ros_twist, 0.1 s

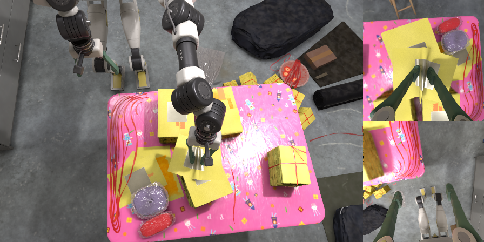R 512 9 208, 0 0 -100, 0 -100 0, 124. L 880 356 181, 30 -8 -95, -25 -97 0, 21. Camera 1030 245 1035, -33 7 -94, 10 99 4

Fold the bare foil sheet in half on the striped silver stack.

right_twist: {linear: {x: 0.000, y: 0.000, z: 0.000}, angular: {x: 0.00, y: 0.00, z: 0.00}}
right_gripper: {position: 0.124}
left_twist: {linear: {x: 0.000, y: -0.001, z: 0.000}, angular: {x: 0.00, y: 0.00, z: 0.00}}
left_gripper: {position: 0.011}
